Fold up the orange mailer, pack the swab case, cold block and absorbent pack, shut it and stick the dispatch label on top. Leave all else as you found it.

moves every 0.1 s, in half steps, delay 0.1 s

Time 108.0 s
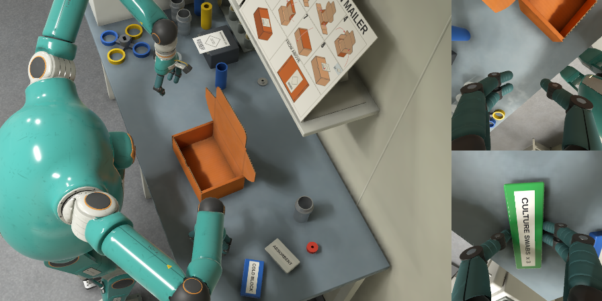C558 R506909418501600500596499473047t500468646i512532646m488532647e492823351 L472865535500600500451500413045t500531645i512470646m488470646e416782578

Rt500524491i500482495m500482495
Rt500526491i500479494m500480494
Rt500527491i500477494m500477494
hold
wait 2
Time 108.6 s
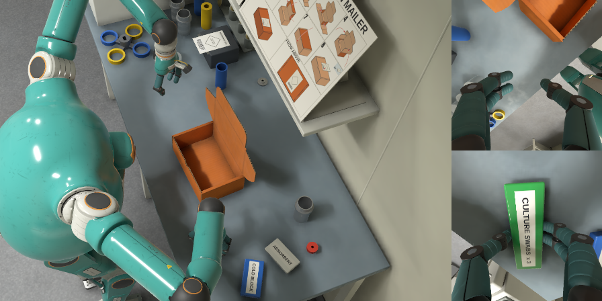C558 R505910418500600500596500473044t500470645i512531646m488531646e492823351 L472865535500600500451500413045t500531645i512470646m488470646e416782578

hold
R500474500
R500446504
R504432519500492500500
R505430536498484501500e516472523
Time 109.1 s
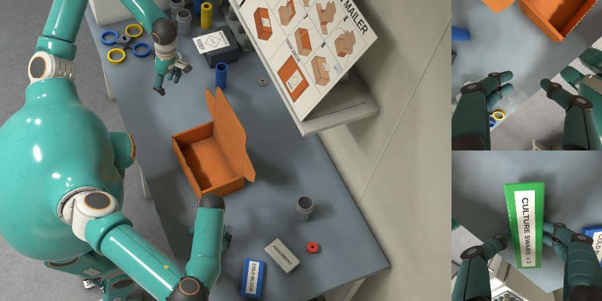C558 R505902419500600500596500473044t500470645i512531646m488531646e491821350 L472865535500600500451500413045t500531645i512470646m488470646e416782578

R509430555498476501500
R509432571500470500500
R505446583500468500500
R503460591500466500500
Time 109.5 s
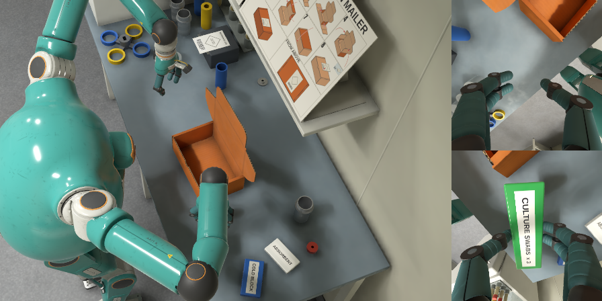C558 R507886434500600500600500495044t500470645i512531646m488531646e499816362 L472865535500600500451500413045t500531645i512470646m488470646e416782578

R499478598500466500500
R495492603500468500500
R493498606500468500500e543504605
R493498606500466500500
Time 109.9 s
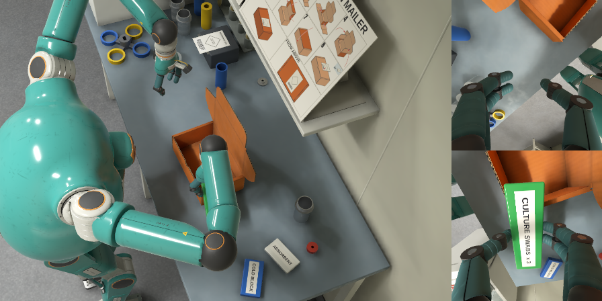C558 R506884456500600500598500520044t500470645i512531646m488531646e509817383 L472865535500600500451500413045t500531645i512470646m488470646e416782578

R494496605500468500500
R494496605502472499500
R494500605502480499500
R495502598502486499500
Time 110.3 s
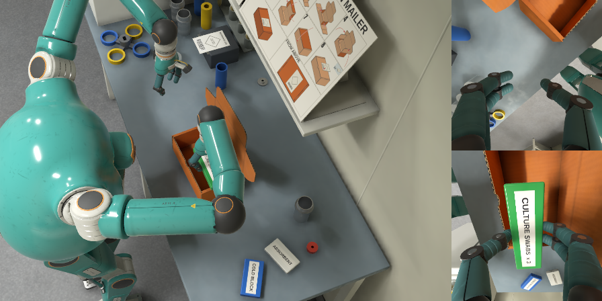C558 R504883479500600500592501539044t500470645i512531646m488531646e513819406 L472865535500600500451500413045t500531645i512470646m488470646e416782578

R499500561502492499500
R500498521
hold
hold
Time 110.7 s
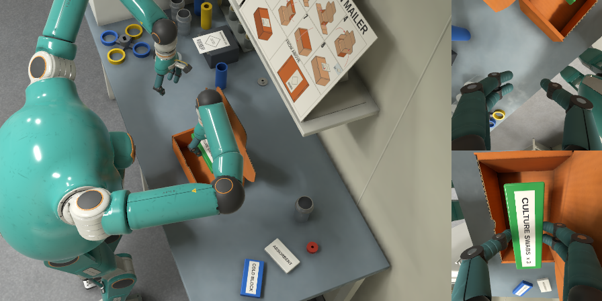C558 R504883487500600500591500542044t500470645i512531646m488531646e513820414 L472865535500600500451500413045t500531645i512470646m488470646e416782578

hold
hold
L499500503
hold
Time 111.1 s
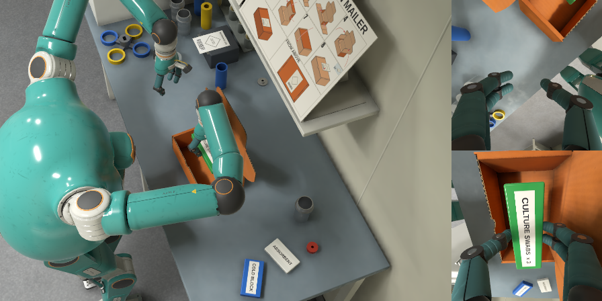C558 R504883487500600500591500542044t500470645i512531646m488531646e513820414 L472865535500600500451500413045t500531645i512470646m488470646e416782578

hold
hold
R500536500e500512504
R500572500e503532505
R500586500e504544507
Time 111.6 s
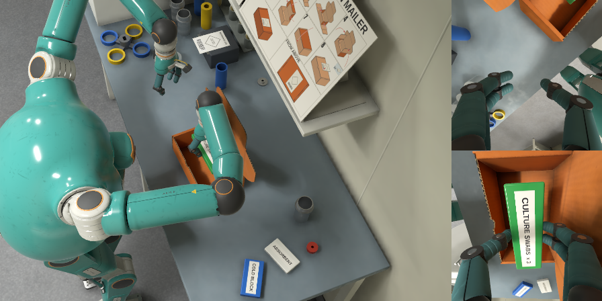C558 R504888487500600500591500542044t500470645i512531646m488531646e513823414 L471865535500600500451500413045t500531645i512470646m488470646e416782578

R500582500
R500570500 L500500500
R499562498
R498544501
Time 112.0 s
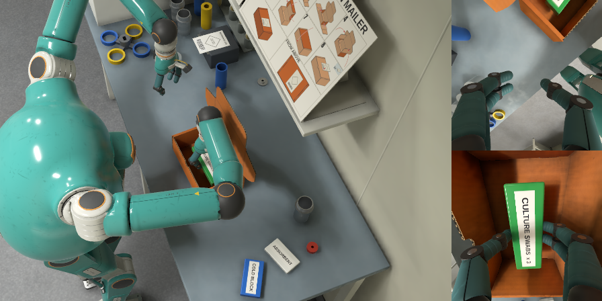C558 R504903487500600500591500542044t500470645i512531646m488531646e514830415 L472865535500600500451500413045t500531645i512470646m488470646e416782578

R500530500
R500514500
hold
hold
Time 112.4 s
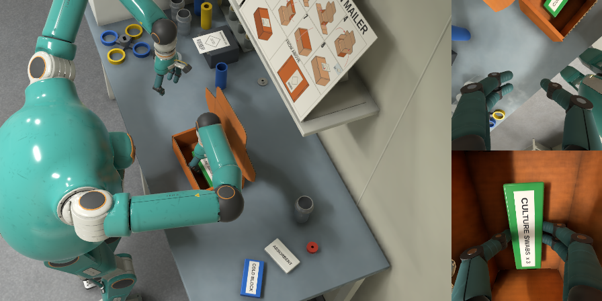C558 R504909487501600501591499542043t500469645i512530646m488530646e513833415 L471865535500600500451500413045t500531645i512470646m488470646e416782578

hold
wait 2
L503498501
L503496501
hold
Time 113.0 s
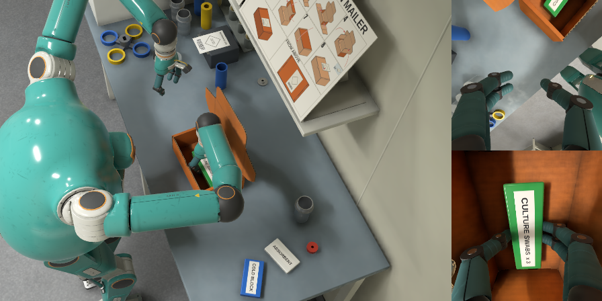C558 R504909487501600501591499542043t500469645i512530646m488530646e513833415 L472865535500600500451500413045t500531645i512470646m488470646e416782578

hold
hold
R501500502500500500500
hold
hold
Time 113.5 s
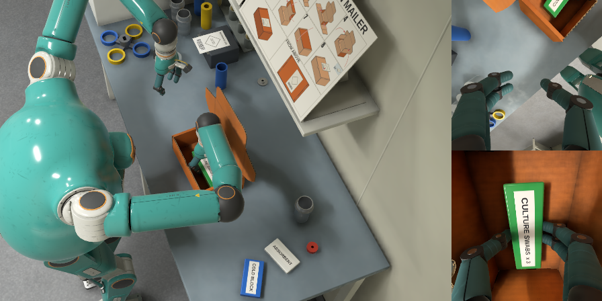C558 R504909487501600501591499542044t500469645i512530646m488530646e514833415 L472865535500600500451500413045t500531645i512470646m488470646e416782578

hold
Rt500525492i500480495m500480495
Rt500511497i500491498m500491498
Rt500499500i500501500m500501500 L500502500
Rt500498500i500502500m500502500
Rt500498500i500503500m500503500
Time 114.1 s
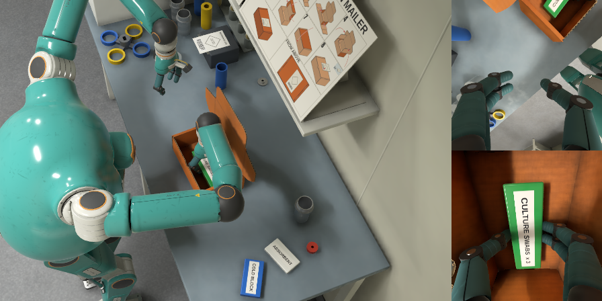C558 R504909487501600501591499542048t500467645i512532646m488532646e513833415 L472864535500600500451500413045t500531645i512470646m488470646e416782578

Rt500497500i500504500m500504500
Rt500491500i500510500m500510500
Rt500483500i500518500m500517500
Rt500482500i500521500m500519500
Ri500519500m500517500
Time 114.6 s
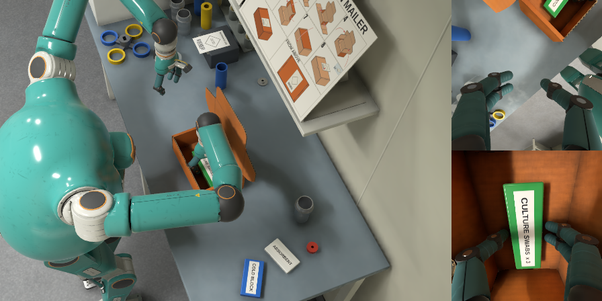C558 R504909487501600501591499542073t500455645i512544646m488544647e513833415 L472864535500600500451500413045t500531645i512470646m488470646e416782578

Rt500492500m500509500
Rt500494500i500508499
Rt500495500m500503499
hold
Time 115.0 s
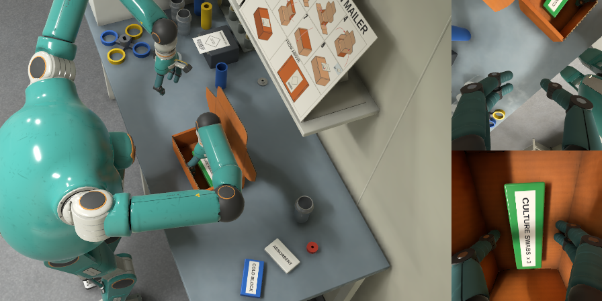C558 R504909487501600501591499542092t500445646i512555647m488554647e513833415 L472864535500600500451500413045t500531645i512470646m488470646e416782578

Rt500497499
R499504498
R499510498498500501500
R499510498m500502500
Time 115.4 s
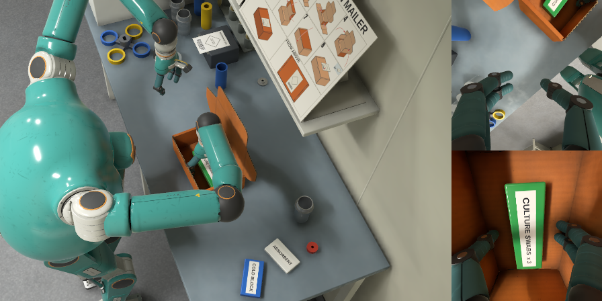C558 R504909487501600501591499542095t500444645i512556646m488555646e513834415 L472864535500600500451500413045t500531645i512470646m488470646e416782578

Rt500499500i500504500
R499486498i500503500
R499452498m500501500
R497414499t500501500i500500501m500499500
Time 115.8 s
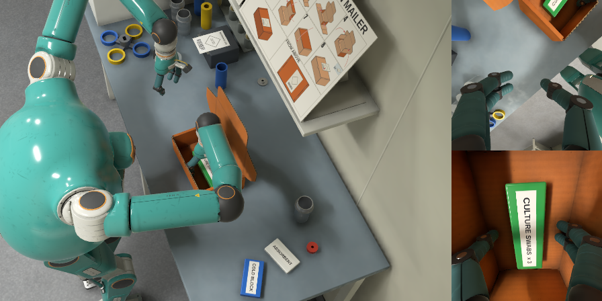C558 R504907487500600500591500542096t500443646i512557646m488556646e514831415 L472865535500600500451500413045t500531645i512470646m488470646e416782578

R494396497t500507501i500494501m500494501
R496408481498502501500t500513501i500489501m500490501
R502430464498506501500t500499500i500501500m500499500e497452463
R510460438500512500500t500496499i500502499
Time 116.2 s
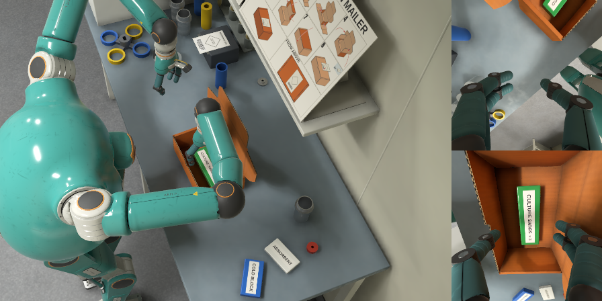C558 R503887484500600500591500541082t500451646i512551647m488550647e513820410 L472864535500600500451500413045t500531645i512470646m488470646e416782578

R518488413500518500500i500503499
R526508399499520503500
R535514398499520503500t500499500
R539514401500520500500m500501500
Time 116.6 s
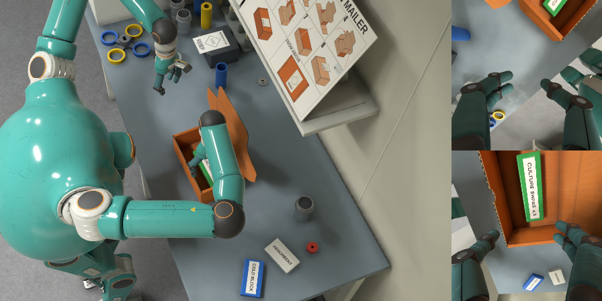C558 R508885466500600501596500529091t500445645i512554647m488553647e511819389 L472865535500600500451500413045t500531645i512470646m488470646e416782578

R540516402500520500500
R541516404498518501500
R543516403498520501500e462494420
R543516403500520500500e458490425
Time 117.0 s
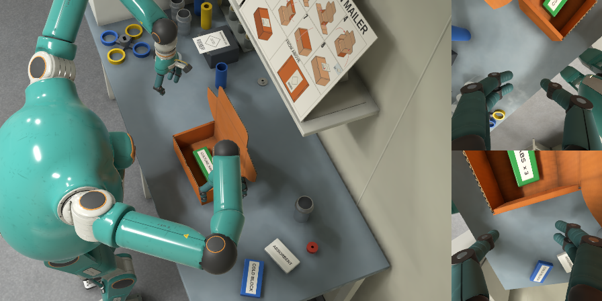C558 R516888447500600500599500517092t500445646i512554647m488553647e506820374 L472864535500600500451500413045t500531645i512470646m488470646e416782578

R541516404500520500500
R540518402500520500500
R542516401500522500500
R542520401500520500500
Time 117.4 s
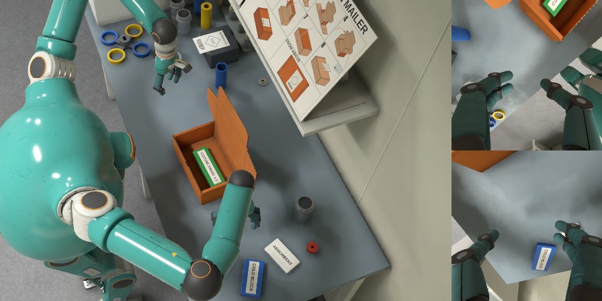C558 R526892423500600501600500500092t500445646i512554647m488554647e495819355 L472864535500600500451500413045t500531645i512470646m488470646e416782578

R540522402500516500500
R538522403499512498500
R538522406499510498500
R528516433500508500500
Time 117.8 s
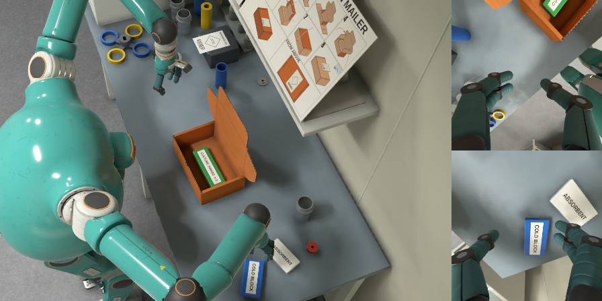C558 R535896402500600500599500488092t500445646i512554647m488554647e487818347 L472864535500600500451500413045t500531645i512470646m488470646e416782578

R513508471
hold
hold
hold
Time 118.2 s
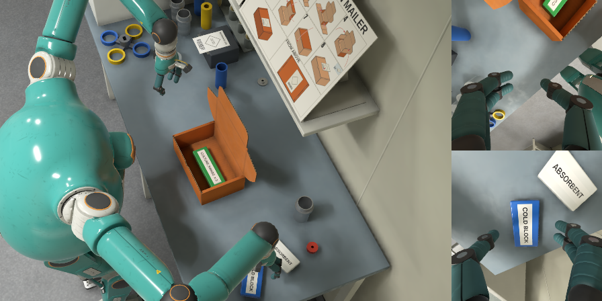C558 R538898396500600501599500486092t500445646i512554647m488554647e486819346 L472865535500600500451500413045t500531645i512470646m488470646e416782578

hold
hold
L499502498
hold
hold
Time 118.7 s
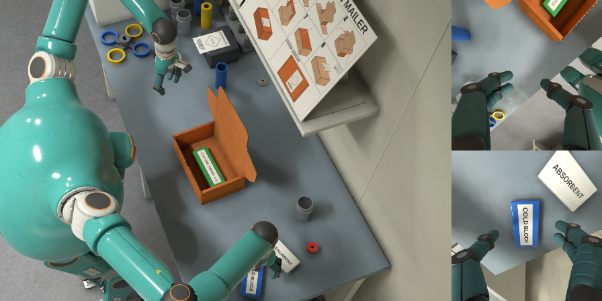C558 R538898396500600500599500486092t500445646i512554647m488554647e486819346 L472865535500600500451500413045t500531645i512470646m488470646e416782578

R494522494500502500500t500502500i500498500m500499500
R490542487500504500500t500511500i500490500m500490500
R493546488t500505500i500497500m500497500e503508501
R497538495500502500500t500513500i500491500m500491500e504504502
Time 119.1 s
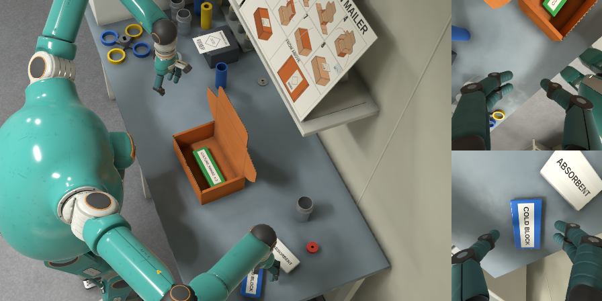C558 R536903394500600500599500484081t500450646i512549647m488549647e486820346 L472865535500600500451500413045t500531645i512470646m488470646e416782578

R499532498t500499500i500495500m500495500
R499528498t500499500
R500520500t500498500
R500508500t500502500
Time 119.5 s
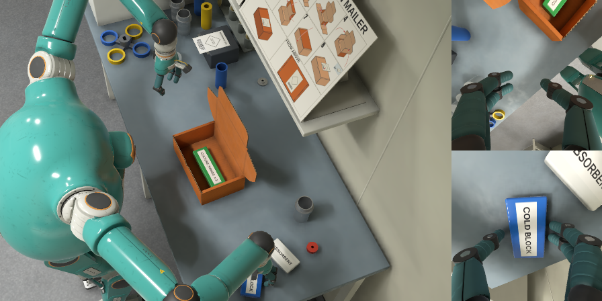C558 R536909394501600500599499483073t500453646i512543646m488543646e487821346 L471865535500600500451500413045t500531645i512470646m488470646e416782578

Rt500502500i500497500m500497500
Rt500512499i500490500m500490500
Rt500521497i500484499m500484499
Rt500499500i500502501m500502501
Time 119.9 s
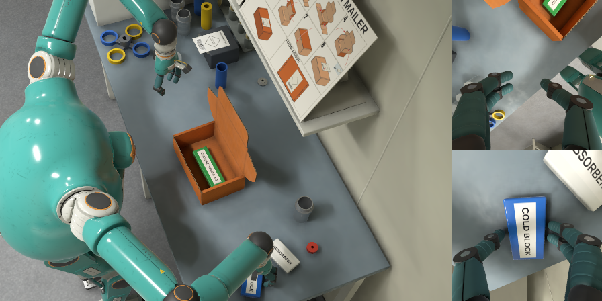C558 R537909394502600500599498483063t500460645i512540646m488540646e487821346 L472865535500600500451500413045t500531645i512470646m488470646e416782578

R496504500t500498501i500500501m500500501 L500498500
R496502500t500510499i500492500m500493500
Rt500524494i500483497m500483497
Rt500530491i500476495m500476495
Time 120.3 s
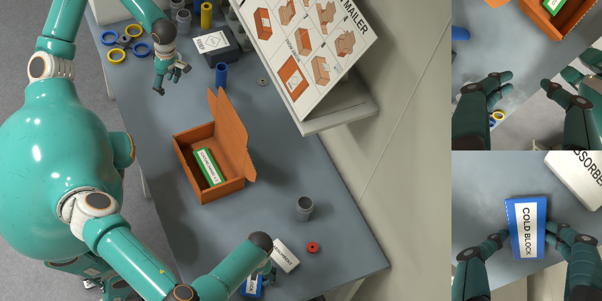C558 R536909394501600500599499484054t500465645i512536647m488536647e487821346 L471865535500600500451500413045t500531645i512470646m488470646e416782578

R497502499
Rt500528491i500475494m500476494
hold
hold
R500474500
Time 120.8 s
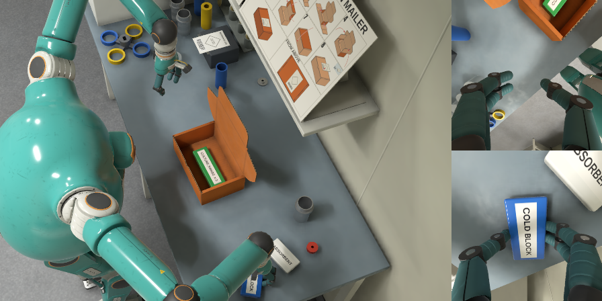C558 R536909394501600500599499484052t500467645i512536646m488536646e487821346 L472865535500600500451500413045t500531645i512470646m488470646e416782578

R498448504
R491440524500494500500
R480450549500488500500
R469460574498484501500
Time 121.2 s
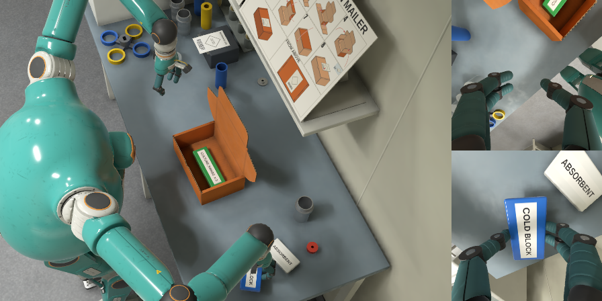C558 R534899399500600500599500488052t500467645i512535646m488536646e486818346 L471865535500600500451500413045t500531645i512470646m488470646e416782578

R465466590498482501500
R461470595500480500500
R459470596500478500500e540496544
R459470596500478500500e543496549
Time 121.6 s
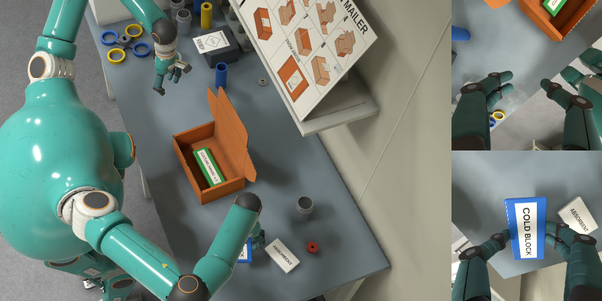C558 R526892419501600500600499503052t500467645i512535646m488536646e493818354 L472865535500600500451500413045t500531645i512470646m488470646e416782578

R461470595500480500500e544498555
R461472595500480500500e545498564
R459472596500478500500e544496571
R461478599501478502500e543498581
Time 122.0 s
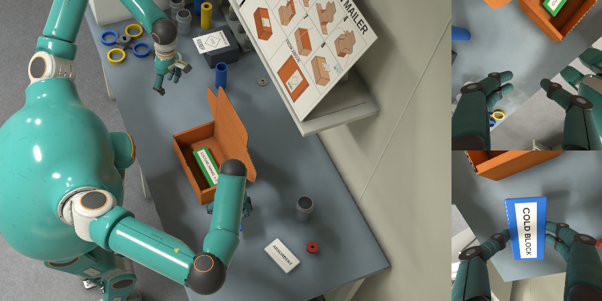C558 R518886437501600500599499516052t500467645i512535646m488535646e501818363 L472864535500600500451500413045t500531645i512470646m488470646e416782578

R466484601501478502500
R473488604500478500500
R476498605500480500500
R478498605500482500500
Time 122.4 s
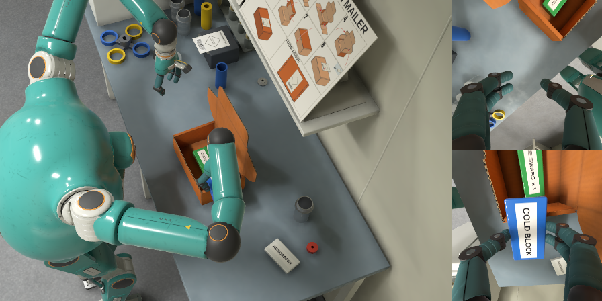C558 R510883462500600500594500534052t500467645i512535646m488535646e511819388 L472865535500600500451500413045t500531645i512470646m488470646e416782578

R480498604500484500500e516502606
R478498605502488499500e509498606
R480498600502494499500
R488500563
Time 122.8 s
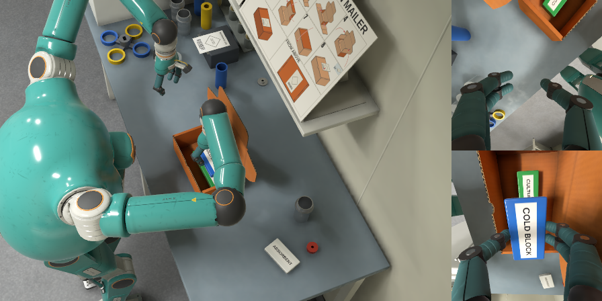C558 R505883485500600500591500542052t500467645i512535646m488535646e513819411 L471865535500600500451500413045t500531645i512470646m488470646e416782578

R496498521
hold
hold
hold
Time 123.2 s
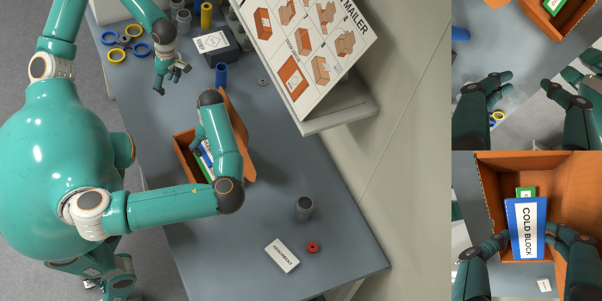C558 R505883487500600500591500542052t500467645i512535646m488535646e513819414 L472865535500600500451500413045t500531645i512470646m488470646e416782578

hold
hold
L501500502
hold
hold
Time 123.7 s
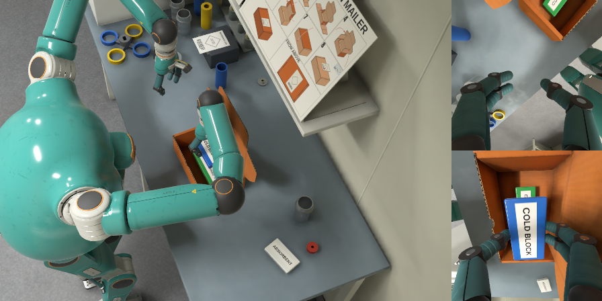C558 R505883487500600500591500542052t500467645i512535646m488535646e513819414 L472865535500600500451500413045t500531645i512470646m488470646e416782578

hold
R497540502
R495580503
R494592501 L500502500
R498578501
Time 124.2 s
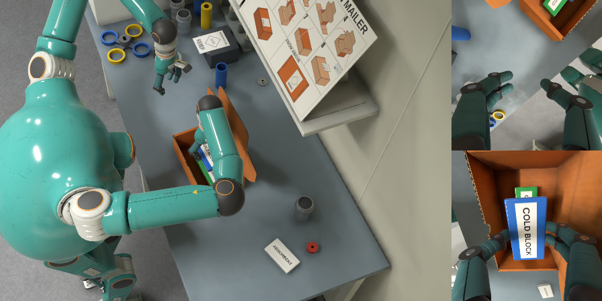C558 R504894487500600500591500542052t500467645i512535646m488535646e513827415 L472865535500600500451500413045t500531645i512470646m488470646e416782578

R500558500
R500536500
R500514500
hold
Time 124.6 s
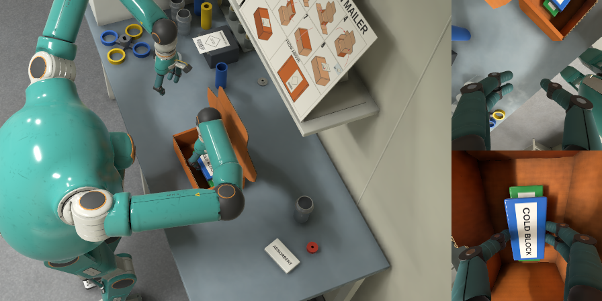C558 R504904488500600500591500542052t500467645i512535646m488535646e514832415 L472865535500600500451500413045t500531645i512470646m488470646e416782578

hold
hold
R500500500500500500500
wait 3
R500500500
hold
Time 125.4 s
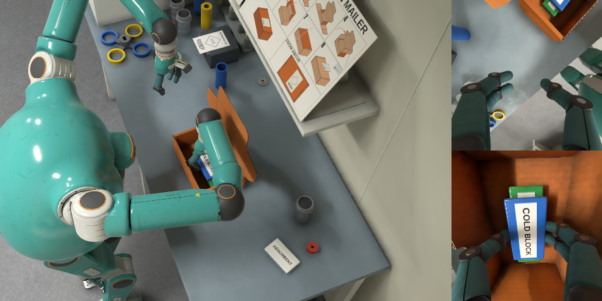C558 R504904488500600500591499542055t500465645i512536647m488536647e514832415 L472865535500600500451500413045t500531645i512470646m488470646e416782578

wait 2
Rt500527492i500477495m500478495
Rt500513497i500489498m500489498
Rt500499500i500500501m500500501
Rt500499500i500502500m500502500
Rt500498500i500503500m500503500
Rt500497500i500504500m500504500
Rt500490500i500508500m500508500
Rt500483500i500515500m500515500
Ri500512500m500512500
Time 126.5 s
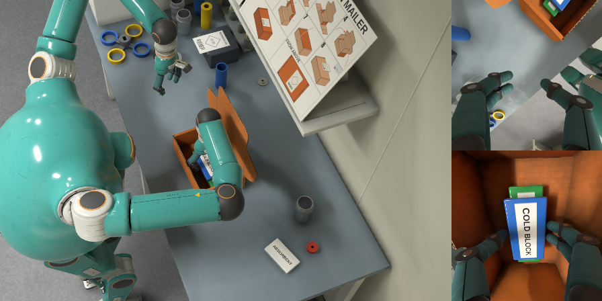C558 R504904488500600500591499542073t500455645i512545647m488545647e514832415 L472865535500600500451500413045t500531645i512470646m488470646e416782578

hold
Rt500497500
hold
hold
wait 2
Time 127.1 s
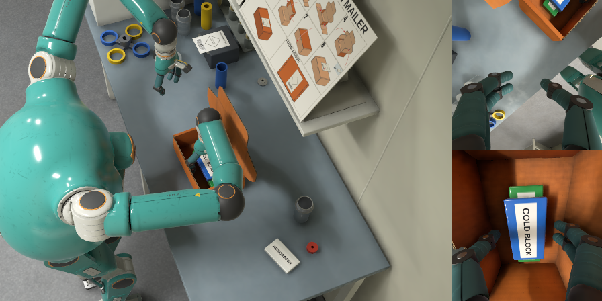C558 R504904488500600500591500542089t500446645i512552647m488552647e514832415 L472865535500600500451500413045t500531645i512470646m488470646e416782578

R500502500
R500504500
R500506500
hold
R499480498
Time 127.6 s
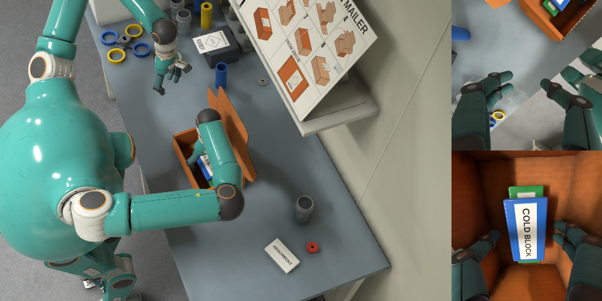C558 R504905488500600500591500542089t500446645i512552647m488552647e514832415 L472865535500600500451500413045t500531645i512470646m488470646e416782578

R499446498
R498418497
R494408494498500501500
R498424473498498501500
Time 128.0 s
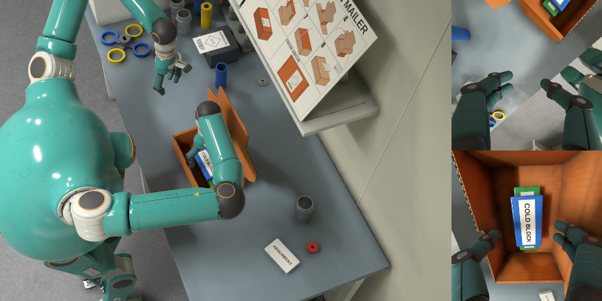C558 R503890487500600500591500542089t500446645i512552647m488552647e513824414 L472865535500600500451500413045t500531645i512470646m488470646e416782578

R504454447498494501500
R513480423500492500500
R516496409500492500500e494488406
R522504403499492503500e486492401
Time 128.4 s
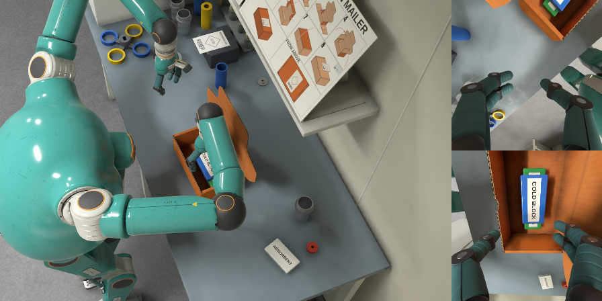C558 R506884472501600501589499546089t500446645i512552647m488552647e513820398 L472865535500600500451500413045t500531645i512470646m488470646e416782578

R528508402499492503500e482498402
R536508407500490500500e476500407
R542512410498490501500e474502416
R554508418500490500500e470498425
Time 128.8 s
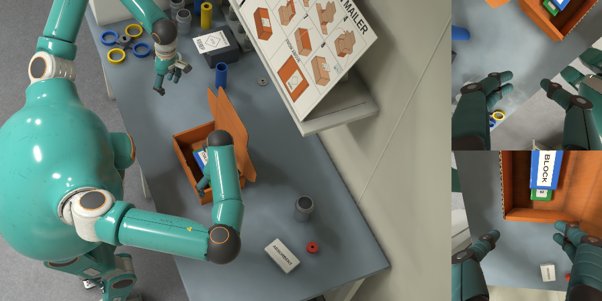C558 R512885454500600500586499552089t500446645i512552647m488552647e510820382 L472865535500600500451500413045t500531645i512470646m488470646e416783578

R558516422499490503500
R568516430500490500500
R575520438500490500500
R580524444500490500500
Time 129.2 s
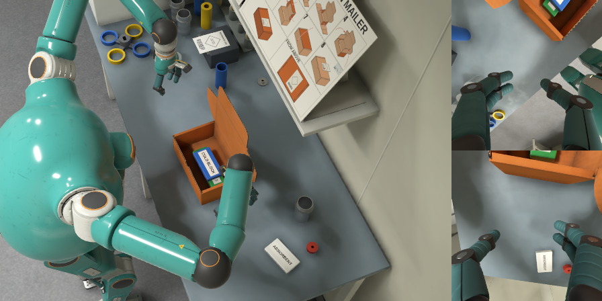C558 R528889436500600500581500559089t500446645i512552647m488552647e503821367 L472865535500600500451500413045t500531645i512470646m488470646e416782578

R582524445500492500500
R582522445499492498500
R582522445499492498500
R582524445500492500500e503510505
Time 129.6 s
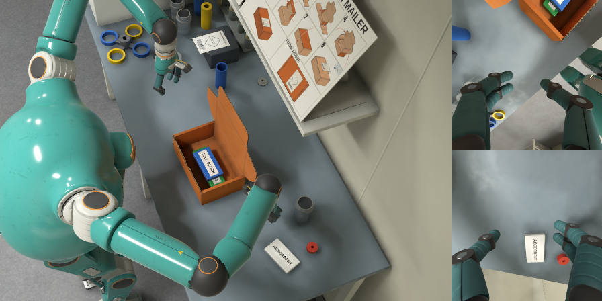C558 R545894424500600500577500563089t500446645i512552647m488552647e502825365 L472865535500600500451500413045t500531645i512470646m488470646e416782578

R583524447e506510510
R562516459501496497500
R526510480499498498500
hold
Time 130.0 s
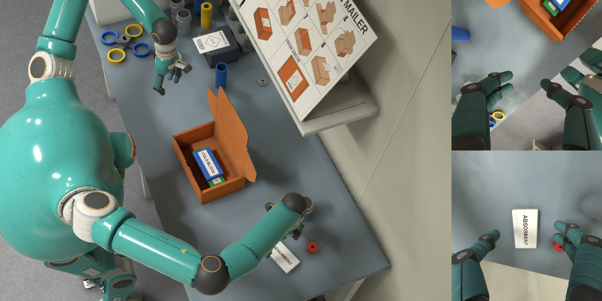C558 R558898415500600500575500566089t500446645i512552647m488552647e503827366 L472865535500600500451500413045t500531645i512470646m488470646e416782578

hold
hold
hold
hold
hold
